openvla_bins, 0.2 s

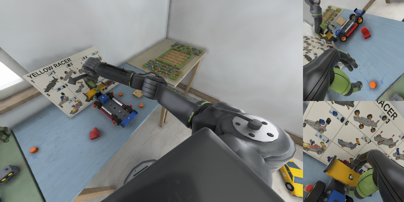R -360 -76 646, -1 61 79, -80 -48 36, 38, tips 14 18 124, 24 71 125, 6 71 125, -10 43 57, -22 41 51. L -596 158 389, -1 62 78, -79 47 -39, 34, tips 16 -22 125, 24 -72 126, 6 -72 125, -10 -40 66, -22 -39 60. Base. Camera 584, 0 -62 -78

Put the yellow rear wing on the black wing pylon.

128 129 129 128 128 128 61 128 128 128 128 128 128 128 128 128 128 128 128 128 128 128 128 128 128 128 128 128 91 128 128 128 128 128 128 128 128 128 128 128 128 128 128 128 128 128 128
